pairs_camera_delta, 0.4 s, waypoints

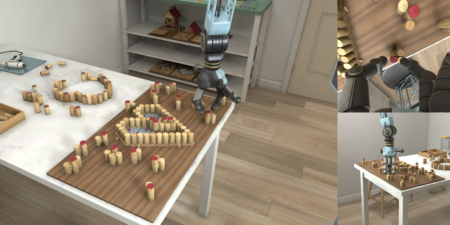R 158 -19 1220, 0 83 55, 87 -27 42, 31, tips 0 -28 176, 30 123 159, 0 26 178, -30 124 158. Camera 722, 2 -84 -54

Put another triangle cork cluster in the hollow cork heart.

position x=+0 y=+7 z=+4 rotation rx=+0.1 ry=-0.1 rz=+0.0 grip=-14 thumb thumb_x=+0 thumb_y=+8 thumb_z=+0 index index_x=+0 index_y=+2 index_z=-2 middle middle_x=+0 middle_y=-7 middle_z=+0 ring ring_x=+0 ring_y=+2 ring_z=-2
